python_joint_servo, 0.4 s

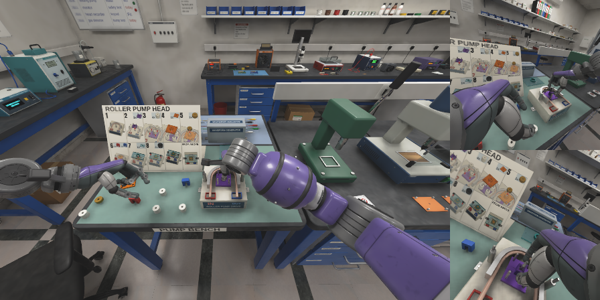R joints 64 22 -60 107 21 -87 67, 500 4 107, 1 14 -99, 100 -2 1, 15, tips 15 26 125, 15 68 126, 6 43 73, -10 41 65. L joints -4 80 7 115 117 -39 4, 389 247 177, -15 -68 -72, -98 21 1, 20, tips 16 -22 124, 15 -71 125, 6 -43 74, -10 -40 66. Torso joints 494. Base. Head 0 41. Camera 134 0 545, 75 0 -66, 0 -100 0
right.servo_j([1.111, 0.378, -1.043, 1.863, 0.369, -1.519, 1.172])
right.gripper.move(0.015)
right.move_thumb(0.015, 0.026, 0.125)
right.move_index(0.015, 0.068, 0.126)
right.move_middle(0.006, 0.043, 0.073)
right.move_ring(-0.010, 0.041, 0.065)
left.servo_j([-0.068, 1.400, 0.122, 2.013, 2.049, -0.676, 0.069])
left.gripper.move(0.020)
left.move_thumb(0.016, -0.022, 0.124)
left.move_index(0.015, -0.071, 0.125)
left.move_middle(0.006, -0.043, 0.074)
left.move_ring(-0.010, -0.040, 0.066)
torso.move(0.494)
base.move(0.000, 0.000, 0.000)
head.move(0.001, 0.722)

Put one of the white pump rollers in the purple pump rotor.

right.servo_j([1.047, 0.595, -0.857, 2.082, 0.594, -1.463, 1.102])
right.gripper.move(0.025)
right.move_thumb(0.015, 0.019, 0.125)
right.move_index(0.015, 0.075, 0.126)
right.move_middle(0.006, 0.043, 0.074)
left.servo_j([0.323, 1.344, -0.345, 2.003, 1.455, -0.551, 0.597])
left.gripper.move(0.023)
left.move_thumb(0.015, -0.021, 0.125)
left.move_index(0.015, -0.073, 0.126)
left.move_middle(0.006, -0.043, 0.075)
left.move_ring(-0.010, -0.040, 0.067)
